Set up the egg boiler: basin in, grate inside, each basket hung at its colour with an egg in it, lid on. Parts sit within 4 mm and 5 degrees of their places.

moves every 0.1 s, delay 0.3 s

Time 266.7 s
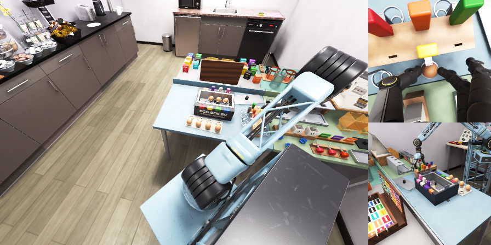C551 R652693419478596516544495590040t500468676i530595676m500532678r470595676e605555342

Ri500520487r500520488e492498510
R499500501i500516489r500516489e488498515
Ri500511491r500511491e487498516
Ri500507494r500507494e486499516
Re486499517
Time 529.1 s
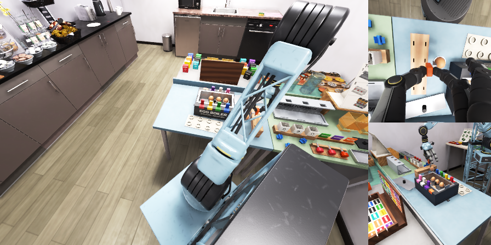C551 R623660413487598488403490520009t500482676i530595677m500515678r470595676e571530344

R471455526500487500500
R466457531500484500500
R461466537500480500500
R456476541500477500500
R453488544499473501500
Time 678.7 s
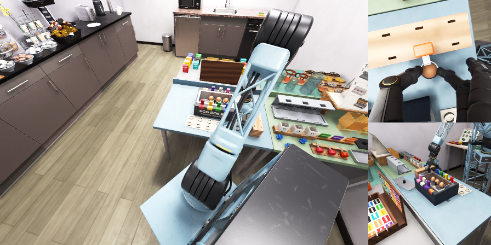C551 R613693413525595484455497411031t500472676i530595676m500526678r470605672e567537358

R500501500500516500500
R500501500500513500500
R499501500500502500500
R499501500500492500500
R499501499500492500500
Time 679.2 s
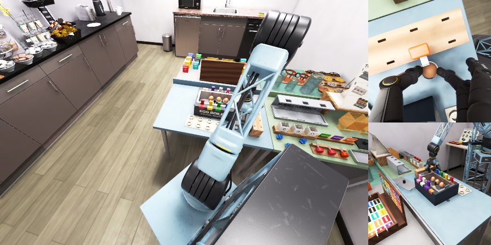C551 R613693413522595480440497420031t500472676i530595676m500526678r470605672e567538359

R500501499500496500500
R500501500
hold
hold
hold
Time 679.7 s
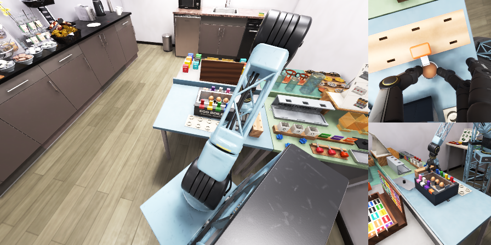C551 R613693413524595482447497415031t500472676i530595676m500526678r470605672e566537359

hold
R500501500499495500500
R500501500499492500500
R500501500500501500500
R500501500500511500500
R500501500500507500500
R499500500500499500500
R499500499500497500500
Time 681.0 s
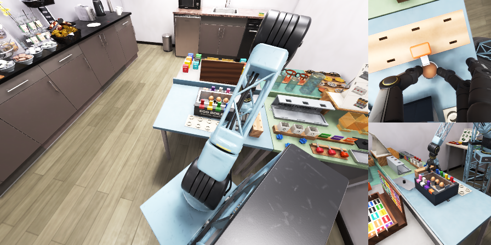C551 R613693413524595481446497416031t500472676i530595676m500526678r470605672e566538359

hold
hold
hold
R500500500
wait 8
Rt500504499m500494498r500501499
Rt500499500m500499500r500501500
Rm500501500
Rt500499500r500502499
Rt500499500m500501500
Rt500498500i500502499m500501500
Rt500496500m500504500r500501500
Rt500495500
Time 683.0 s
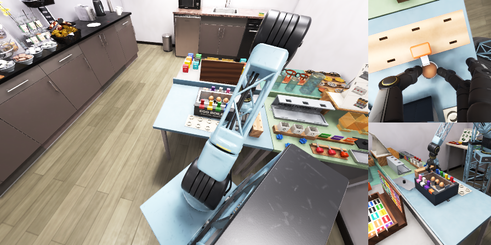C551 R613693413524595481446497416036t500469676i530596676m500529678r470606672e566538359

Rt500497500i500507496m500502500r500505497
Rt500499500i500517490r500511492
Ri500519489r500510493
Ri500518488r500508494
Ri500513490r500508494
Ri500506495
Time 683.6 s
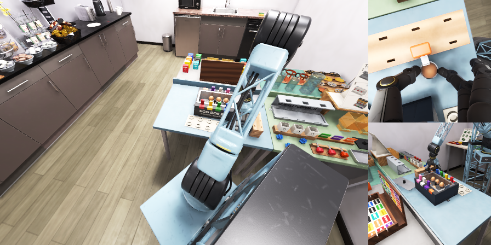C551 R613693413524595481446497416042t500466676i530611668m500531678r470614666e566538359

Ri500505496r500505495
Ri500505496r500505495
hold
R500496500
R500488500
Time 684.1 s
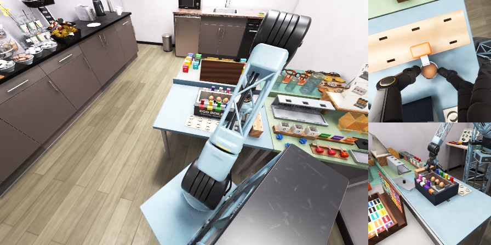C551 R613693413524595481446497416042t500466676i530622659m500531678r470622659e566538359

R500477500501502501500i500501499
R501468500502506503500
R502457499503513506500
R502447499505520508500
R504445497507526510500
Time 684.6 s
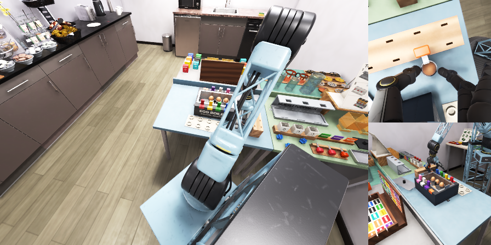C551 R613684413522596482443497418042t500466676i530624657m500531678r470625657e566533354

R507453494509529511500
R512468491511531511500
R515482488513532510500
R516493486514532508500
R516500486514532506500
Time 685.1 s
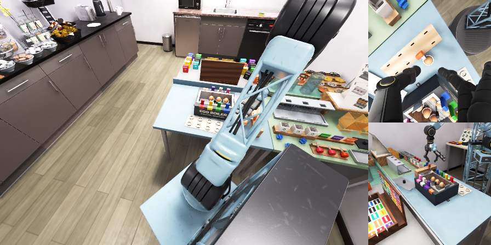C551 R616659410496600494410494457042t500466676i530625657m500531678r470625657e567524337

R514507487514530504500
R511513489514527502500
R507518491512522501500
R504520494508516500500
R502516497504509500500
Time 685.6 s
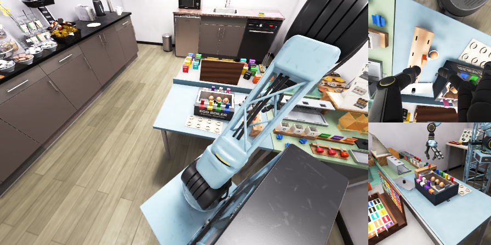C551 R623661405492598520401491505042t500466676i530625657m500531678r470625657e569520324

R500508500502503500500
hold
hold
hold
hold
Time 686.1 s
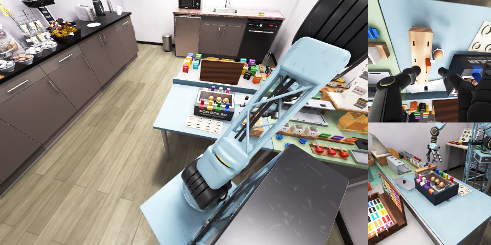C551 R624667404496596529402490519042t500466676i530625657m500531678r470625657e572520322

R499491500498496500500t500502500m500498500r500500501
R498482501496490500500t500505499i500497503m500493499r500497503
R495479505493482499500t500502500i500499500m500498500r500500501
R492482509491476498500i500500499m500501500
R488489512489471497500t500499500i500501499r500501499
R485496513488468496500i500505496m500502500
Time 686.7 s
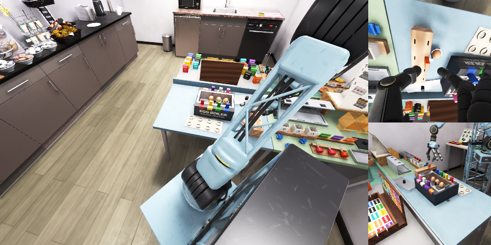C551 R623661405493597523401491505035t500469676i530624658m500527678r470624658e570519323

R485503513488467494500i500505496r500502498
R485512513489468492500i500503497
R487527510491468491500
R489541508492468491500i500501499
R494550505493472491500i500503497
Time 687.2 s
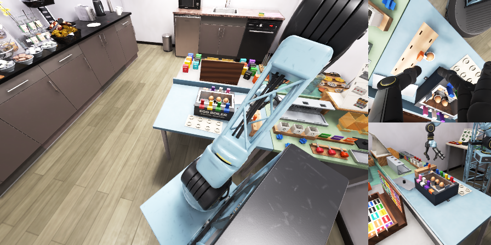C551 R615661411498600497416496446039t500468676i530624658m500530678r470622659e568523333

R496551502496477492500
R498541500498484494500i500503497
R499528499499490496500
R499513500500495498500
R499505499
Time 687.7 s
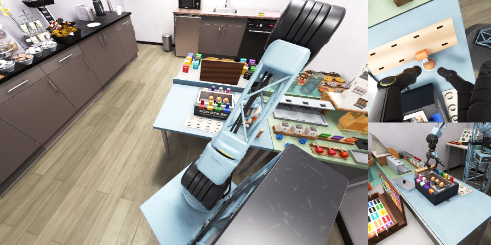C551 R614685412514599490446499416039t500468676i530623659m500530678r470622659e570531347

hold
hold
hold
R500505500
R500511500
R500515501
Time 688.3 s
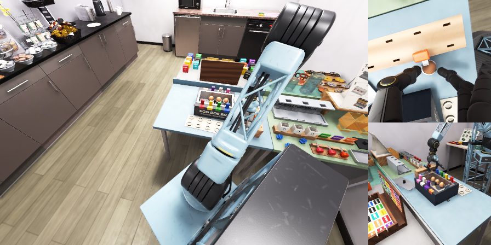C551 R613687412515598490449500414039t500468676i530622659m500530678r470622659e570533349

R500513500
R499507500
hold
R500499500
hold
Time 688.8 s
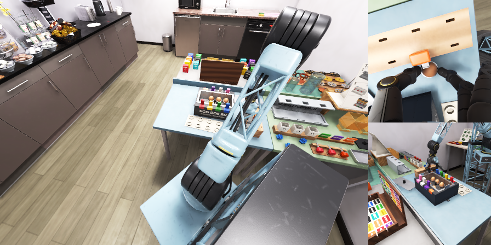C551 R613693412515598490449499414039t500468676i530622659m500530678r470622659e572536352

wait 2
Rt500501500i500502498m500499500r500502498
R500501500t500505500m500495500
hold
Rt500505500
Rt500501499
Rt500503499i500501499m500493498r500501499
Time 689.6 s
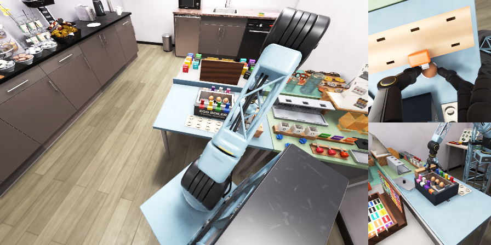C551 R613693412515598490448500414034t500470676i530622660m500528678r470622660e572536352

Rt500506498i500497503m500488496r500497503
Rt500507498i500493506m500488496r500493506
Rt500508498i500492506m500488497r500491507
Ri500492506m500489497r500492506
Ri500493505r500494504
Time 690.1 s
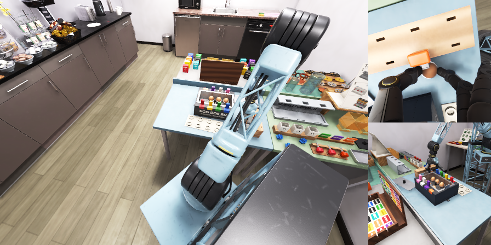C551 R613693412515598490448500414032t500471676i530619662m500526678r470619662e572536352

Ri500493505r500496503
Ri500495503r500496503
Ri500498501r500495503
R500499500499500499500r500498501
R500498500i500497501
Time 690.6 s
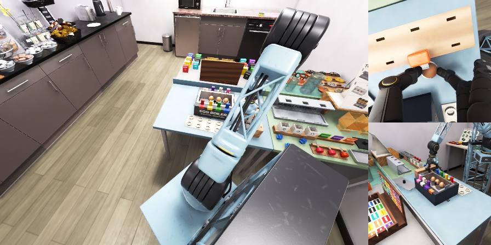C551 R613693412515598490448500414032t500471676i530607671m500526678r470609669e572536352

R499498501498500498500i500496502r500498501
R499498501496500497500i500495503r500496502
R498500502495500497500i500494503
R498500502495500497500r500496502
R499501501496500497500i500497501r500496502
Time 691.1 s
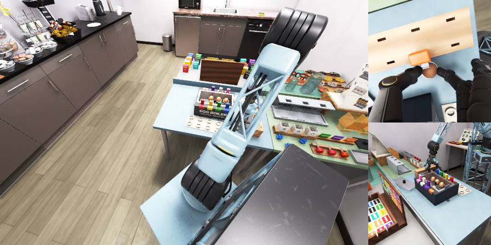C551 R613692413518598487449498414032t500471676i530603673m500526678r470605672e569536355

Ri500497501
hold
R500501499i500497501r500497501
hold
hold
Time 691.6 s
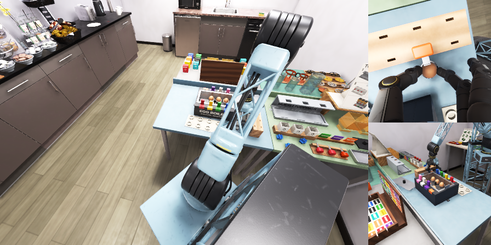C551 R613693413521596482448495415032t500471676i530597675m500526678r470600675e567538358

Rr500497501
R500500500
hold
hold
hold
R500500500500495500500
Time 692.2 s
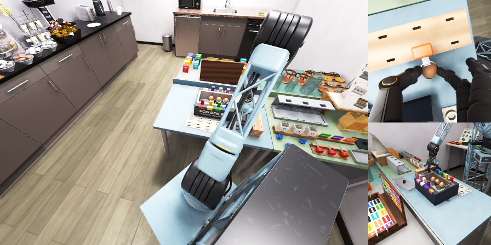C551 R613693413521596482448495415032t500471676i530595676m500526678r470595676e567538358

R500501500500491500500
R500501499500492500500
hold
R500501500500505500500
R500501500500512500500
R500501501500514500500
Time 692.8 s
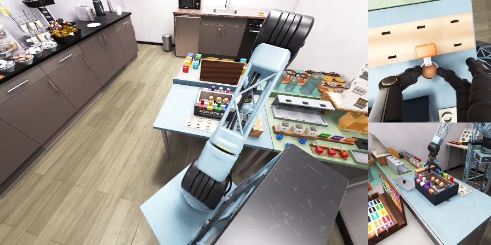C551 R613693413523596484457495410032t500471676i530595676m500526678r470595676e567537358

R500501500500512500500
R500501500499504500500
R500501500498496500500
hold
hold
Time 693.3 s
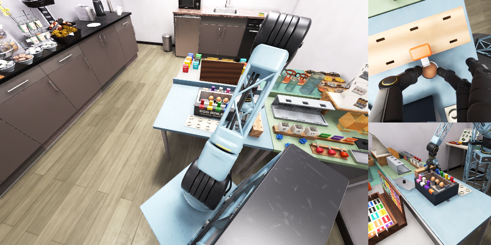C551 R613693413520596480441495419032t500471676i530595676m500526678r470595676e567539360

R500501500500499500500
hold
hold
hold
hold
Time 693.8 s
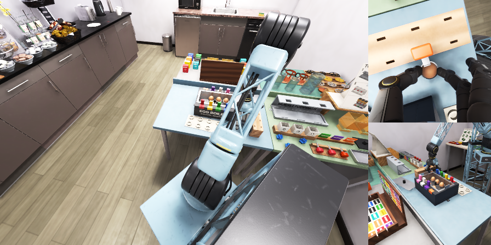C551 R613693413521596480445494416032t500471676i530595676m500526678r470595676e567539360

R500500500
hold
R500500500
R500499500
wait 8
R499500500
hold
R500500500
hold
hold
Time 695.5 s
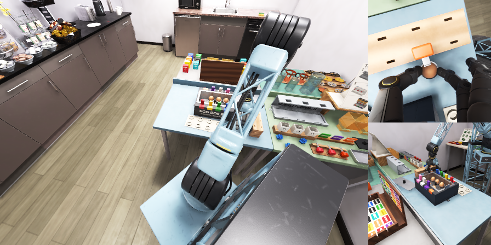C551 R613693413521596480445494416032t500471676i530595676m500526678r470595676e567539359

hold
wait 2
Rt500504499m500494499
Rt500499500m500499500
Rm500501500
Rt500499500
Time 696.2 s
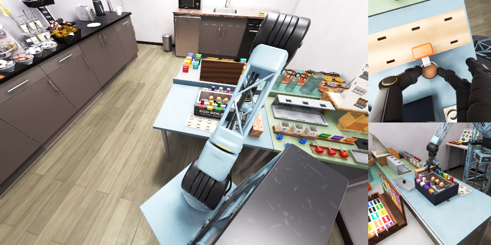C551 R613693413521596480445494416032t500471676i530595676m500526678r470595676e567539360

Rt500499500m500501500
Rt500499500m500501500
Rt500496500m500503500
hold
Rt500498500i500505497r500505497
Ri500516492r500516491
Ri500517491r500517491
Ri500520487r500521487
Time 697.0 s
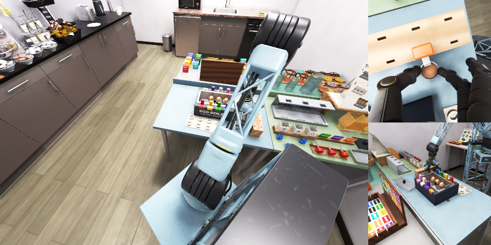C551 R613693413521596480445494416041t500466676i530595676m500531678r470595676e567539360

Ri500515489r500516489
Ri500512491r500511491
Ri500507494r500506495
Rr500503497
hold
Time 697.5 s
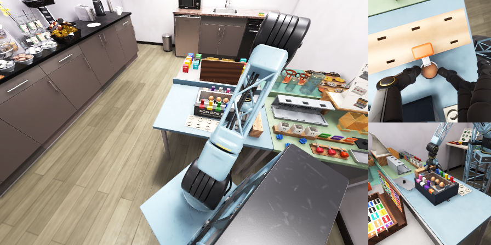C551 R613693413521596480445494416041t500466676i530619661m500531678r470620661e567539360

R500496500
R500488499i500503497
R500478499501503501500i500503497
R500469500501507503500i500503497
R501458500503512505500i500503497
